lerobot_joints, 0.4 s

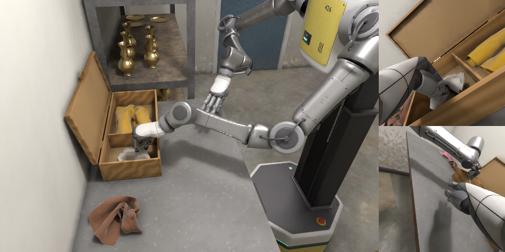R joints 42 47 -80 129 17 -57 51, 461 -35 68, 3 3 -100, 64 77 4, 39, tips 30 105 101, 29 155 105, 5 166 110, -19 156 105. L joints 35 18 -33 74 -1 -50 45, 804 171 61, 30 -1 -96, -95 2 -30, 0, tips 18 -45 135, 18 -60 136, 7 -49 68, -11 -47 60. Torso joints 787. Base. Camera 710 925 742, -9 -78 -61, -99 12 0
{"right_j1.pos": 41.8, "right_j2.pos": 46.5, "right_j3.pos": -80.1, "right_j4.pos": 129.2, "right_j5.pos": 17.4, "right_j6.pos": -57.4, "right_j7.pos": 50.8, "right_grip.pos": 38, "right_thumb_x.pos": 30.5, "right_thumb_y.pos": 104.7, "right_thumb_z.pos": 100.8, "right_index_x.pos": 29.2, "right_index_y.pos": 155.0, "right_index_z.pos": 105.0, "right_middle_x.pos": 4.7, "right_middle_y.pos": 165.5, "right_middle_z.pos": 110.5, "right_ring_x.pos": -18.9, "right_ring_y.pos": 156.4, "right_ring_z.pos": 105.2, "left_j1.pos": 35.1, "left_j2.pos": 18.2, "left_j3.pos": -32.6, "left_j4.pos": 74.1, "left_j5.pos": -1.1, "left_j6.pos": -50.2, "left_j7.pos": 44.8, "left_grip.pos": 0, "left_thumb_x.pos": 17.5, "left_thumb_y.pos": -44.6, "left_thumb_z.pos": 134.6, "left_index_x.pos": 17.5, "left_index_y.pos": -60.5, "left_index_z.pos": 135.8, "left_middle_x.pos": 7.1, "left_middle_y.pos": -49.1, "left_middle_z.pos": 67.5, "left_ring_x.pos": -10.7, "left_ring_y.pos": -46.9, "left_ring_z.pos": 60.2, "t1.pos": 787.4, "forward.pos": 0.0, "left.pos": 0.0, "turn_left.pos": 0.0}

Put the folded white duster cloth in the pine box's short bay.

{"right_j1.pos": 41.8, "right_j2.pos": 46.5, "right_j3.pos": -80.1, "right_j4.pos": 129.2, "right_j5.pos": 17.4, "right_j6.pos": -57.4, "right_j7.pos": 50.8, "right_grip.pos": 38, "right_thumb_x.pos": 30.2, "right_thumb_y.pos": 104.6, "right_thumb_z.pos": 100.9, "right_index_x.pos": 29.3, "right_index_y.pos": 155.1, "right_index_z.pos": 104.8, "right_middle_x.pos": 5.0, "right_middle_y.pos": 165.6, "right_middle_z.pos": 110.3, "right_ring_x.pos": -19.5, "right_ring_y.pos": 155.9, "right_ring_z.pos": 105.4, "left_j1.pos": 35.5, "left_j2.pos": 16.4, "left_j3.pos": -32.4, "left_j4.pos": 68.8, "left_j5.pos": -2.9, "left_j6.pos": -47.1, "left_j7.pos": 46.2, "left_grip.pos": 0, "left_thumb_x.pos": 20.5, "left_thumb_y.pos": -68.7, "left_thumb_z.pos": 124.6, "left_index_x.pos": 21.7, "left_index_y.pos": -37.9, "left_index_z.pos": 126.2, "left_middle_x.pos": 7.1, "left_middle_y.pos": -48.6, "left_middle_z.pos": 67.6, "left_ring_x.pos": -10.6, "left_ring_y.pos": -46.3, "left_ring_z.pos": 60.3, "t1.pos": 787.4, "forward.pos": -0.1, "left.pos": 0.0, "turn_left.pos": 0.0}
